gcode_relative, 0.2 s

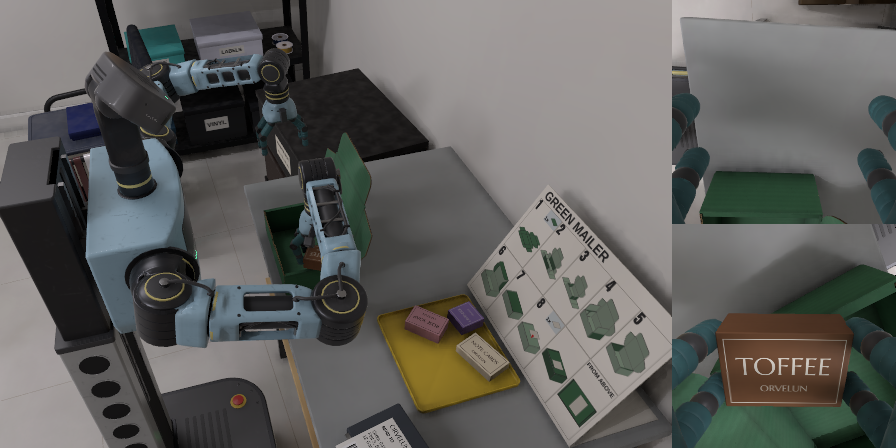R 385 5 893, 0 -1 -100, -88 48 0, 65, tips 19 -40 131, 19 41 131, -19 40 131, -19 -41 131. L 390 408 936, 3 1 -100, 100 6 3, 95, tips 18 56 131, 19 -56 131, -19 -56 131, -19 56 131. Base. Camera 173 -907 1815, 20 72 -66, 96 -28 -2

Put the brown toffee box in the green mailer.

T1 G91 G1 X-2.9 Y52.5 Z0.3 A0.0 B-0.1 C9.7 S49.6
T2 G91 G1 X0.0 Y0.0 Z0.0 A0.0 B0.0 C0.0 S95.6
